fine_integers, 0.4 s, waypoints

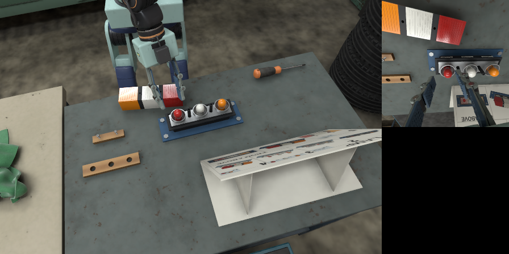R 458 94 132, 33 12 -94, -40 91 -3, 51. Camera 908 128 720, -50 2 -86, 10 99 -4
45831,9382,13224,-5826,27223,702,5105

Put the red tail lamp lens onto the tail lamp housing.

41552,6213,13279,-13610,26363,1054,7575
